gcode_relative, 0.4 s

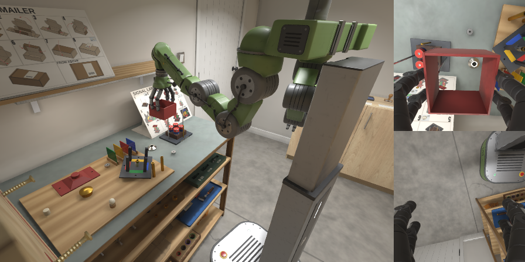R 164 -463 90, 0 0 -100, 0 100 0, 126, tips 18 -74 147, 18 74 147, -18 74 147, -18 -74 147. L 585 230 252, 1 1 -100, -31 95 1, 96, tips 19 57 147, 18 -54 147, -18 -55 147, -18 57 147. Base. Camera -272 745 635, 66 -58 -48, -65 -76 3

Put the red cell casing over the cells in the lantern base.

T1 G91 G1 X0.1 Y-0.3 Z-0.2
T2 G91 G1 X28.9 Y-76.6 Z-0.9 A-0.5 B0.2 C-1.5 S80.9
